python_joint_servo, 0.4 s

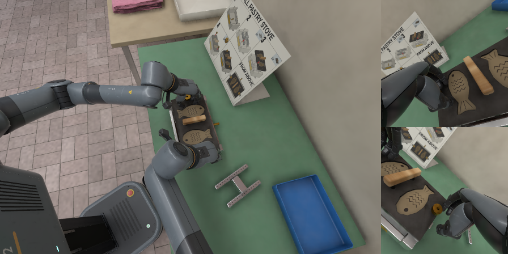R joints 69 54 -83 123 38 -83 103, 543 -69 99, 0 1 -100, 98 -22 0, 33, tips 16 22 124, 26 72 124, 6 72 124, -15 73 121. L joints 34 39 -35 106 31 -76 37, 630 141 99, 0 1 -100, -98 20 0, 32, tips 19 -23 123, 26 -71 125, 6 -72 125, -15 -74 121. Torso joints 625. Base. Camera 407 -177 723, 25 33 -91, 81 -58 1
right.servo_j([1.208, 0.949, -1.452, 2.145, 0.658, -1.453, 1.804])
right.gripper.move(0.033)
right.move_thumb(0.016, 0.022, 0.124)
right.move_index(0.026, 0.072, 0.124)
right.move_middle(0.006, 0.072, 0.124)
right.move_ring(-0.015, 0.073, 0.121)
left.servo_j([0.590, 0.683, -0.604, 1.847, 0.548, -1.333, 0.640])
left.gripper.move(0.032)
left.move_thumb(0.019, -0.023, 0.123)
left.move_index(0.026, -0.071, 0.125)
left.move_middle(0.006, -0.072, 0.125)
left.move_ring(-0.015, -0.074, 0.121)
torso.move(0.625)
base.move(0.000, 0.000, 0.000)

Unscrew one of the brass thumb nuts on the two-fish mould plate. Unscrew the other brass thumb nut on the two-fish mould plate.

right.servo_j([1.261, 0.802, -1.462, 2.047, 0.689, -1.497, 1.832])
right.gripper.move(0.034)
right.move_index(0.026, 0.071, 0.124)
right.move_ring(-0.015, 0.072, 0.121)
left.servo_j([0.548, 0.753, -0.533, 1.843, 0.621, -1.296, 0.562])
left.gripper.move(0.033)
left.move_thumb(0.017, -0.022, 0.124)
left.move_index(0.026, -0.072, 0.125)
left.move_middle(0.006, -0.071, 0.124)
left.move_ring(-0.015, -0.072, 0.121)
base.move(0.000, 0.000, 0.001)
